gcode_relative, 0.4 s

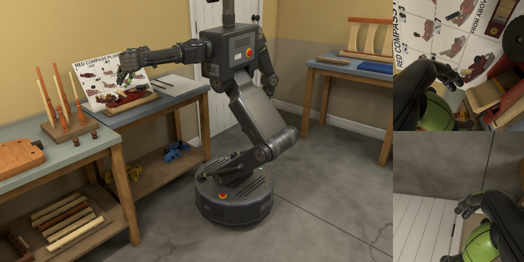R 181 -362 434, 81 -59 4, 15 13 -98, 70, tips 15 5 124, 24 89 125, 6 90 126, -10 40 66, -22 39 60. L 440 425 909, 0 64 -77, -100 1 1, 55, tips 15 -12 124, 24 -81 125, 6 -82 125, -10 -40 66, -21 -39 59. Base. Camera -1034 1173 1443, 67 -57 -48, -68 -73 -7

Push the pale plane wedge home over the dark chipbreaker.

T1 G91 G1 X-0.3 Y0.1 Z0.2 A0.0 B0.0 C0.0 S69.6
T2 G91 G1 X-49.5 Y52.9 Z52.3 A-24.5 B0.0 C0.3 S54.2
